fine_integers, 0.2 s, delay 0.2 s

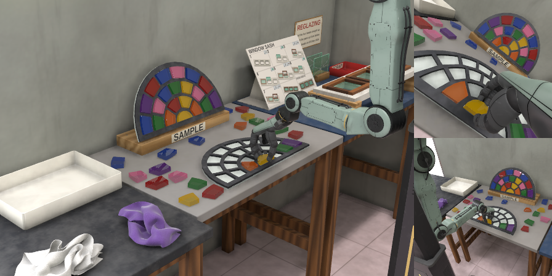R 475 -88 35, -3 1 -100, 98 -18 -3, 29, tips 20 31 148, 31 79 150, 8 79 150, -13 51 68. Base. Camera -359 1708 927, 48 -79 -39, -86 -52 1
47510,-8787,3479,-23947,-19969,215,2891,1979,3125,14843,3114,7932,15010,770,7918,14961,-1339,5143,6756,0,0,0

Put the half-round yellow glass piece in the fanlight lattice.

47501,-8739,3633,-23930,-19959,229,3137,1978,3028,14842,3104,8039,15010,771,8022,14964,-1335,5060,6805,-9,0,0
